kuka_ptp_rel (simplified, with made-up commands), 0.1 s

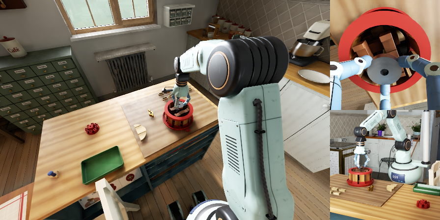R joints 8 25 87 2 58 31, 518 -68 146, 0 1 -100, 77 -64 -1, 47, tips 0 -31 146, 26 15 145, -29 17 145. Torso joints 237. Base. Camera 50 184 664, 64 -22 -73, -33 -94 0

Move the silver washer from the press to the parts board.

PTP_REL {A1 -1.53, A2 -0.48, A3 -0.13, A4 -0.29, A5 0.53, A6 7.00}
GRIP(32.4)
SET_middle({middle_x 0.0, middle_y -1.1, middle_z -0.3})
